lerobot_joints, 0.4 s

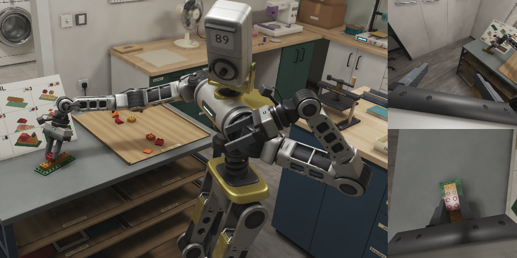R joints 57 36 -40 52 -114 74 -36, 624 -337 56, 34 25 -91, 60 -80 0, 30. L joints 101 132 -35 132 -40 79 -10, 202 344 453, 80 -30 -52, -42 -90 -13, 110. Torso joints 464. Base. Camera 663 1190 985, -34 -81 -47, -93 35 7
{"right_j1.pos": 56.8, "right_j2.pos": 36.3, "right_j3.pos": -39.6, "right_j4.pos": 52.4, "right_j5.pos": -113.9, "right_j6.pos": 73.9, "right_j7.pos": -35.6, "right_grip.pos": 28, "left_j1.pos": 100.7, "left_j2.pos": 132.2, "left_j3.pos": -34.8, "left_j4.pos": 131.7, "left_j5.pos": -39.6, "left_j6.pos": 79.4, "left_j7.pos": -10.4, "left_grip.pos": 100, "t1.pos": 463.5, "forward.pos": 0.0, "left.pos": 0.0, "turn_left.pos": 0.0}

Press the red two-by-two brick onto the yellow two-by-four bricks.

{"right_j1.pos": 56.5, "right_j2.pos": 36.2, "right_j3.pos": -39.7, "right_j4.pos": 52.3, "right_j5.pos": -113.9, "right_j6.pos": 73.5, "right_j7.pos": -35.9, "right_grip.pos": 0, "left_j1.pos": 100.7, "left_j2.pos": 132.2, "left_j3.pos": -34.8, "left_j4.pos": 131.7, "left_j5.pos": -39.6, "left_j6.pos": 79.4, "left_j7.pos": -10.4, "left_grip.pos": 100, "t1.pos": 463.6, "forward.pos": 0.0, "left.pos": 0.0, "turn_left.pos": 0.0}
